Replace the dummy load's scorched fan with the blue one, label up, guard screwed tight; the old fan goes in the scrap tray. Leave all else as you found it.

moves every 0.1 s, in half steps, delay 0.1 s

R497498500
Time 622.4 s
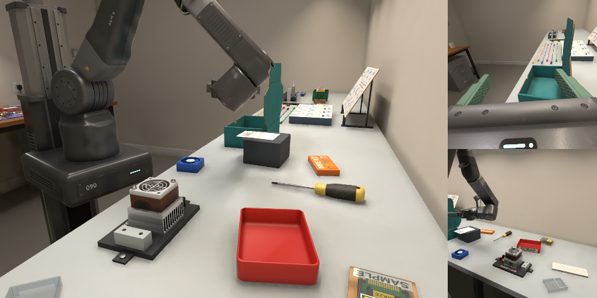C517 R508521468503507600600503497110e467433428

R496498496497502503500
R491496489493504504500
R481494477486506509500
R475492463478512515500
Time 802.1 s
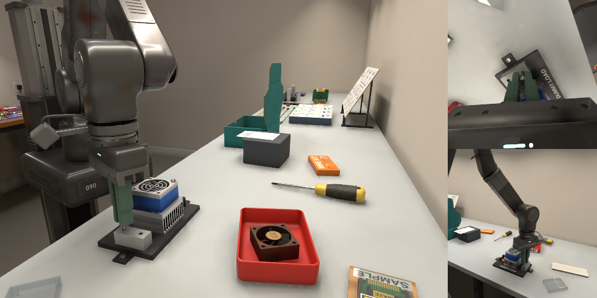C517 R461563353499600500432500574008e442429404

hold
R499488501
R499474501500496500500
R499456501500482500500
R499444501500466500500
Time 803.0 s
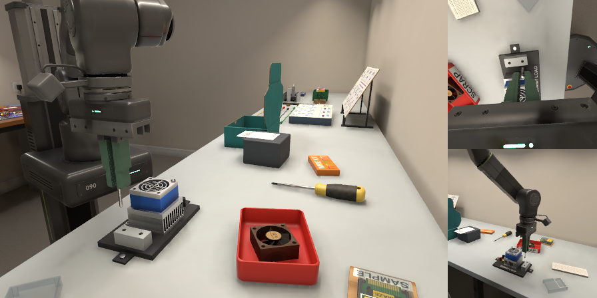C517 R461546353500600500405500530008e435423413

R504470534500408500500
R506488549500412500500
R507502545500428500500
R504512534500450500500
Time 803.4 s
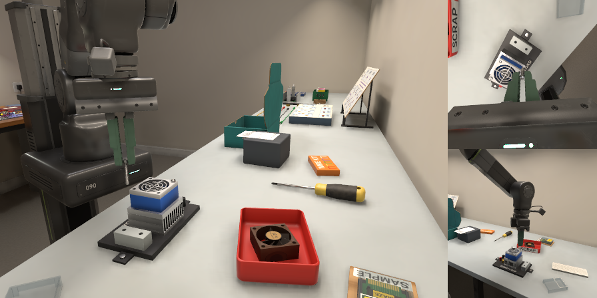C517 R462541361500600499407500464008e431419420

R502514518500474500500
R500512506
R499508501
R499502501
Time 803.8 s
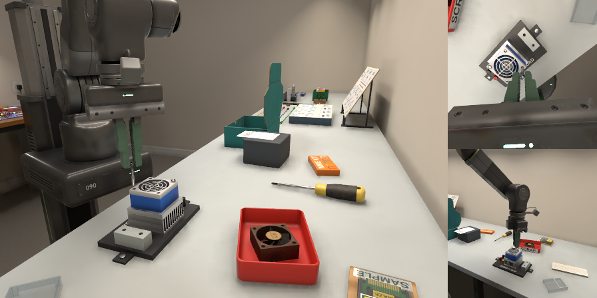C517 R463544364500600500414499448008e432419422

hold
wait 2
R500502503
R500504503
R500506503
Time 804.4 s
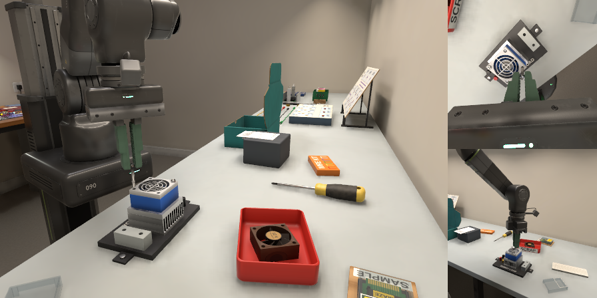C517 R463544364500600500414500449008e432419421

R499506501
R499504501
R500502500
hold
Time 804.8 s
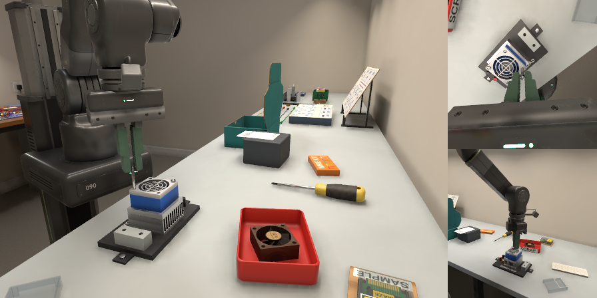C517 R463545364500600500414500449008e433419421

hold
hold
R499502501
R499506501
R499508501
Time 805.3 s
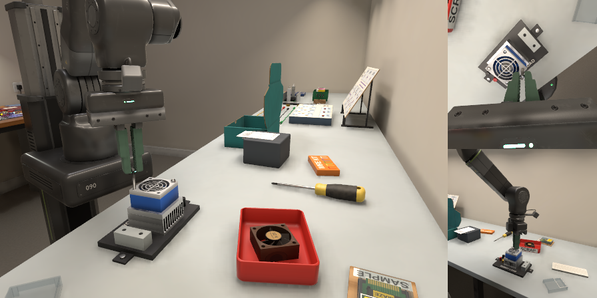C517 R463546364500600500414500449008e433419420

R499508501
hold
hold
hold
R499508501
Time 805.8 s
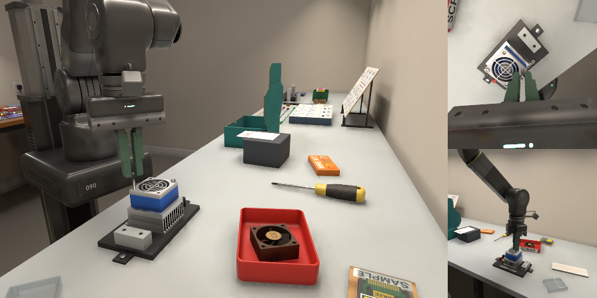C517 R463548364500600500414500449008e434420419

R499516501
R499522501
R499524501
R499518501
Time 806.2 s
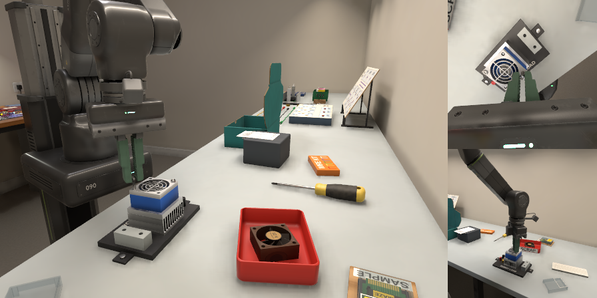C517 R463551364500600500414500449008e436421418

R500508500
R500504500
hold
hold
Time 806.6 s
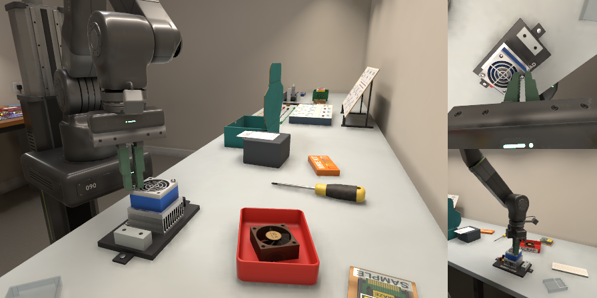C517 R463553364500600500414500449008e437422416

R500500500500548500500
R500500500500598500500
R500500500499616499500
R499500501499618499500
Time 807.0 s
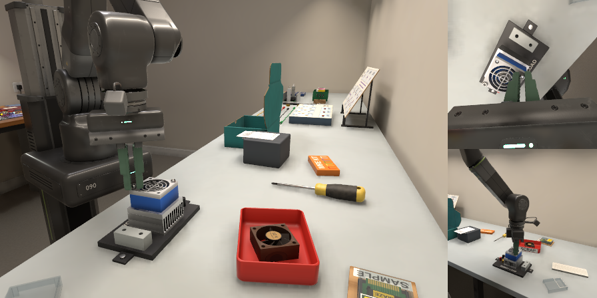C517 R463553364500600500402500483008e437422416

R499500501500618500500
R499500501500618500500
R499500501500618500500
R499500501500618500500
